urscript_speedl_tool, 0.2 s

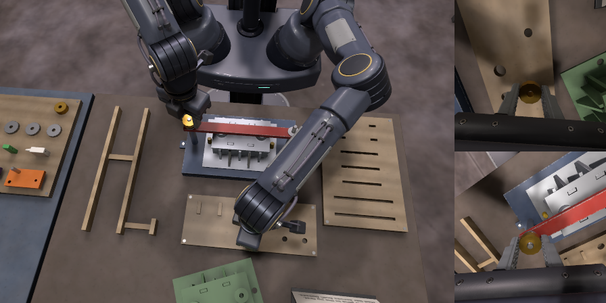R -104 662 381, 0 100 0, 86 0 -50, 35. L 47 764 130, 0 100 0, -32 0 -95, 34. Base. Camera 801, -1 91 40, 100 2 0

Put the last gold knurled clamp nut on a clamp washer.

speedl(in_tool([0.000, 0.000, 0.000, 0.00, 0.00, 0.00]), a=5) # right
rq_move(254) # right
speedl(in_tool([0.015, -0.108, -0.127, 0.00, 0.00, -0.55]), a=5) # left
rq_move(254) # left
set_base([0.000, 0.000, 0.00])
